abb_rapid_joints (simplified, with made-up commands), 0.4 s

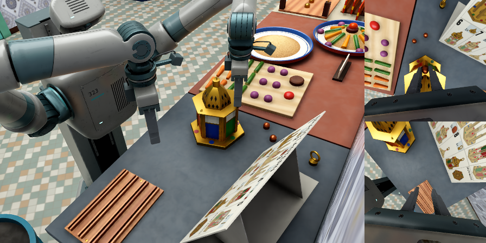R joints 145 26 -114 106 -42 83 12, 467 -96 240, 0 0 -100, 82 -58 0, 42. L joints 135 44 -116 112 -58 86 93, 508 239 150, 0 0 -100, 54 -84 0, 22. Torso joints 487. Base. Camera 939 -449 794, -53 52 -67, 75 66 -8
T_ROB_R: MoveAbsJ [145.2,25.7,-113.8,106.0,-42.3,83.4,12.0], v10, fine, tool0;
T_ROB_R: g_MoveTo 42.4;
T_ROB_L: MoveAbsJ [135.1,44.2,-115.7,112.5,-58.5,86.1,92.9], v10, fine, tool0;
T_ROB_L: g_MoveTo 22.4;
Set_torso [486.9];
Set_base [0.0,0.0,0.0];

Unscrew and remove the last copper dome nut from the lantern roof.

T_ROB_R: MoveAbsJ [145.1,25.6,-113.8,106.0,-42.3,83.3,12.0], v10, fine, tool0;
T_ROB_L: MoveAbsJ [136.5,43.6,-117.8,112.5,-57.7,84.6,106.7], v30, fine, tool0;
T_ROB_L: g_MoveTo 37.5;
Set_base [-0.1,0.0,0.0];
